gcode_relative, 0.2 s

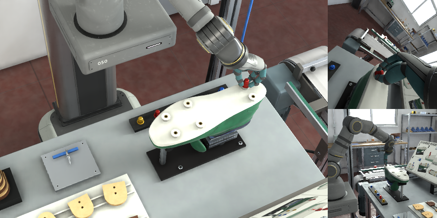R 477 212 204, 0 -1 -100, 30 96 -1, 8, tips 12 28 104, 20 47 105, 6 49 105. Base. Camera 1104 -370 1223, -51 29 -81, 44 90 5

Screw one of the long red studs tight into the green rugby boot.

G91 G1 X-1.1 Y-0.3 Z0.6 A-0.1 B0.0 C-19.4 S0.0
